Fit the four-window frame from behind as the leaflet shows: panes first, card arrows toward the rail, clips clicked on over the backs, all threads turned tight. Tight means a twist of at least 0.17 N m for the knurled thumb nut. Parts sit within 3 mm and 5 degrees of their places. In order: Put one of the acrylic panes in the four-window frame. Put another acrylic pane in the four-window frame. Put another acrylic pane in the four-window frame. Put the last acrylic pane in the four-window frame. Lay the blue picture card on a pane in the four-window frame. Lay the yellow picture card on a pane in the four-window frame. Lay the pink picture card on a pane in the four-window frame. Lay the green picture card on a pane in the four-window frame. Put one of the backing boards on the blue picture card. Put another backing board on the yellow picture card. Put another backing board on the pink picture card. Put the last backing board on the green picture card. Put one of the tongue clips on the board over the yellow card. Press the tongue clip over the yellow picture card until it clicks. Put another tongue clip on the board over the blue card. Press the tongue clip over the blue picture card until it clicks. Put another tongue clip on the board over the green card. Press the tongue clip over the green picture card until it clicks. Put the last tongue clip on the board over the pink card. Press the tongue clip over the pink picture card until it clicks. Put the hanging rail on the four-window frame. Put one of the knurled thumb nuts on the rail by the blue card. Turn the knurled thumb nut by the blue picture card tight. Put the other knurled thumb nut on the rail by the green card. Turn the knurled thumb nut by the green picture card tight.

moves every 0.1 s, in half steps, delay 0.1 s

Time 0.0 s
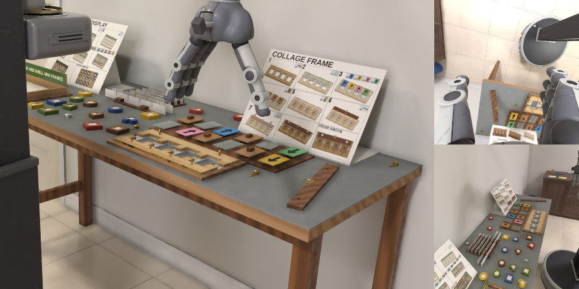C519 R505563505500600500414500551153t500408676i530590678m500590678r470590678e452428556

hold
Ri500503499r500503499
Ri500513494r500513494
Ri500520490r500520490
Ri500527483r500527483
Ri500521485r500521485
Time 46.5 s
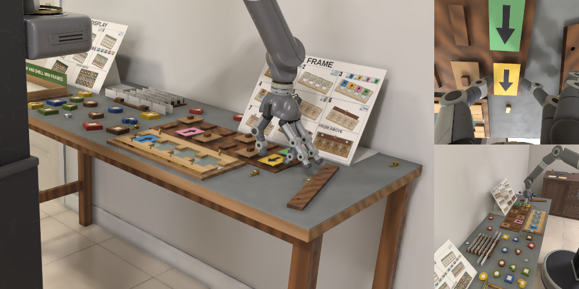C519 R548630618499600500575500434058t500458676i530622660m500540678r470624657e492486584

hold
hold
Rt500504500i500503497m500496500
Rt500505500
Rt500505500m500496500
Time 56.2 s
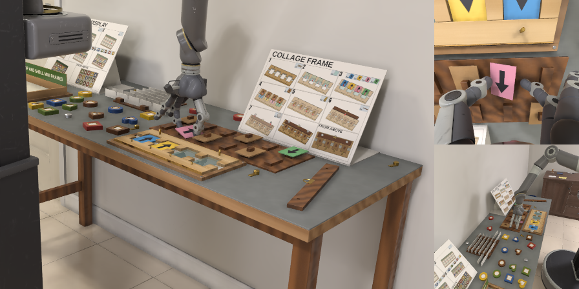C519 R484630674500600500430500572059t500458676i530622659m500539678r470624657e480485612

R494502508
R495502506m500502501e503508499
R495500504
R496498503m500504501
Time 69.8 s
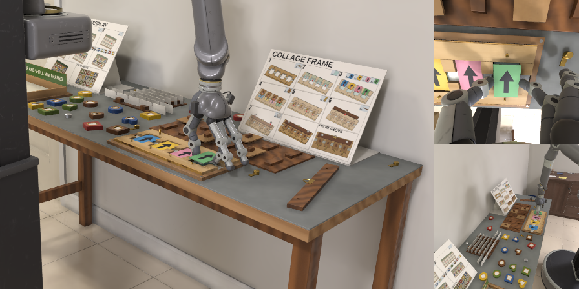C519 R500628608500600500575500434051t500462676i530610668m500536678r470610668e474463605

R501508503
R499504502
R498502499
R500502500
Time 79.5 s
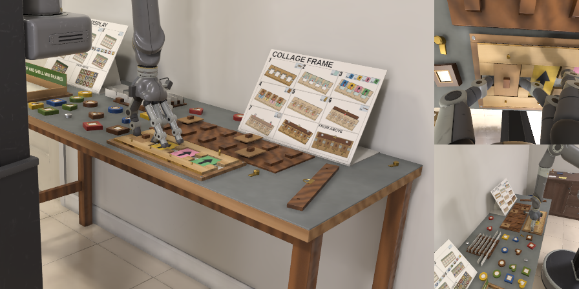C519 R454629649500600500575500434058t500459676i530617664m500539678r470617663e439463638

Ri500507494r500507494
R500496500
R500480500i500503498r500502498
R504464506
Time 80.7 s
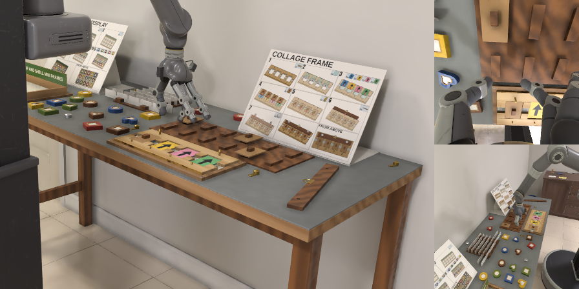C519 R473620685499600499575500434059t500458676i530625657m500540678r470625657e425474648

R555502600
R550504591
R534514565
R518522536
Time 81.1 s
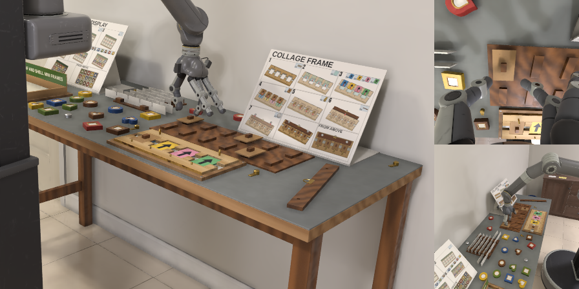C519 R484622704499600499575500434059t500458676i530625657m500540678r470625657e429490652

R508518515
R503508504
hold
hold
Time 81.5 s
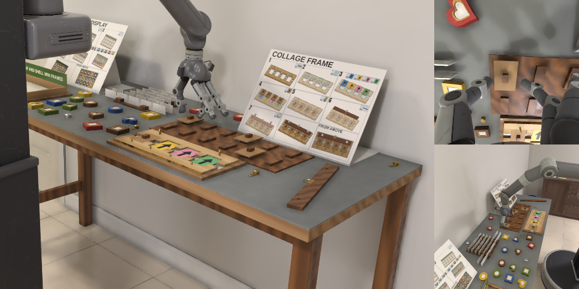C519 R485624706500600500575500434059t500458676i530625657m500540678r470625657e430493652

hold
R499510502
R498522504500498500500
R499526502
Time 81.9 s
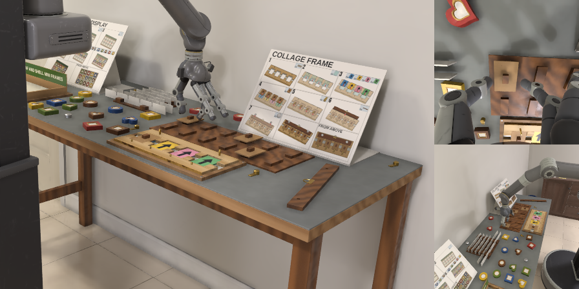C519 R484626706500600500575500434059t500458676i530625657m500540678r470625657e430493653

R502524501
R500516500
R500508500
hold
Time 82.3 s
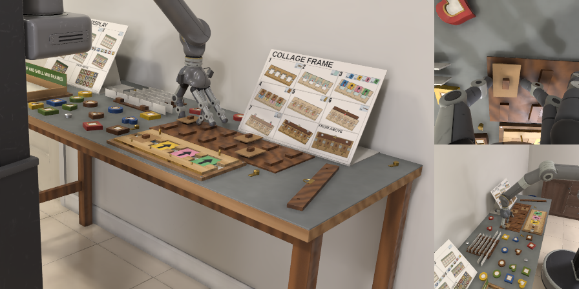C519 R484630707500600500576500434059t500458676i530625657m500540678r470625657e431498653

hold
Rt500504500m500496500
Rt500505500m500495500
hold
Rt500504500m500495500
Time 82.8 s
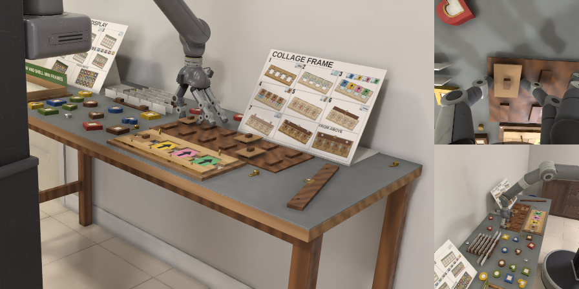C519 R485630707500600500575500434054t500461676i530625657m500538678r470625657e431498653

Rt500501500m500498500
Rt500503499i500497502m500495499r500495504
R501498498i500494505r500493506
R501482498t500504499i500493506m500494499r500492506
R499464493i500492506r500492506
R493454465i500492506r500492506
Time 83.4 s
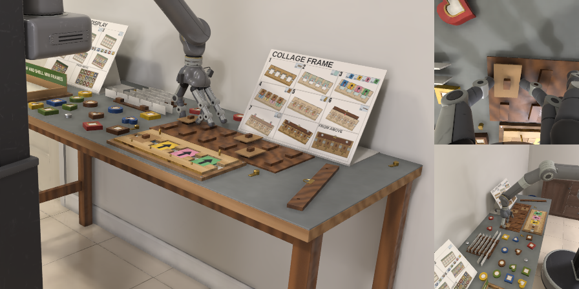C519 R485627706500600500575500434052t500462676i530618662m500537678r470617663e430494653

R487456433i500494504
R480472407i500494504r500494504
R477490392
R475500386
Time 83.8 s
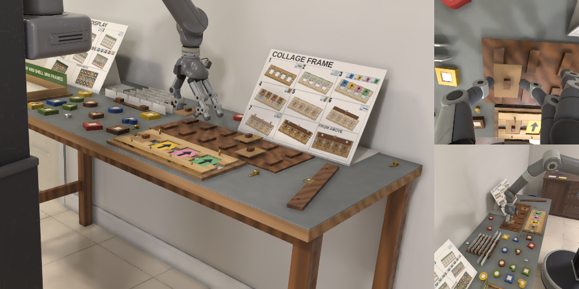C519 R482620693500600501576500434052t500462676i530611668m500537678r470610668e429480649

R478500385
R478500385
R478500385
R477500387
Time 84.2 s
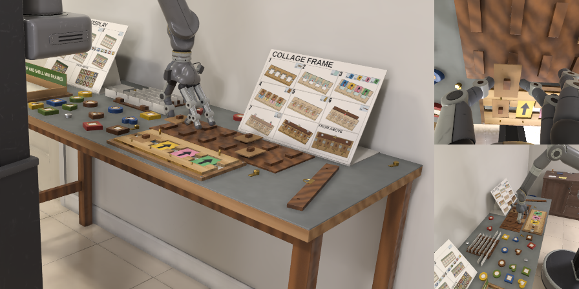C519 R476620665500600501576500435052t500462676i530609669m500537678r470608669e435463640

R477502387
R479508392
R482516408499502502500
R489530443
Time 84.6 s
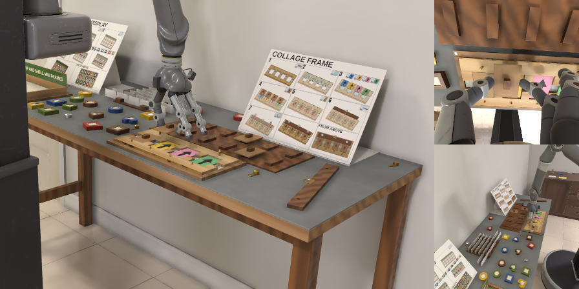C519 R471621643500600500576500435052t500462676i530609669m500537678r470608669e443458631

R494538477
R498528495
R500510500
hold
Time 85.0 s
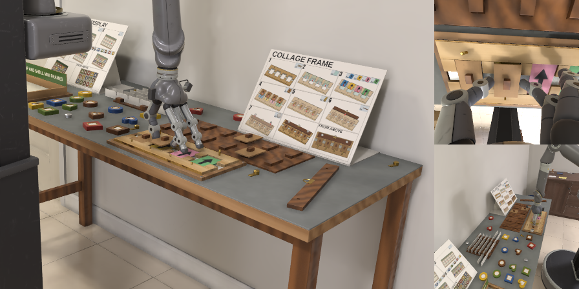C519 R469628636500600500575500434052t500462676i530608669m500537678r470608669e453461627

R500500500
hold
hold
R499504502
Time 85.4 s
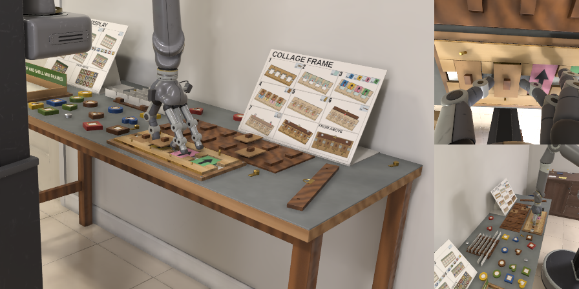C519 R469628636500600500575500434052t500462676i530608669m500537678r470608669e453462627

R499508502
R499508502
hold
R498502499
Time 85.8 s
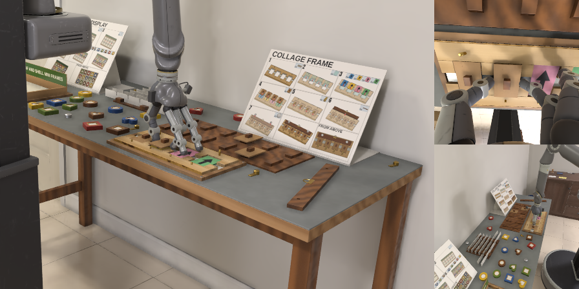C519 R469629636500600500575500434052t500462676i530608669m500537678r470608669e454463628

R498502499
hold
hold
hold
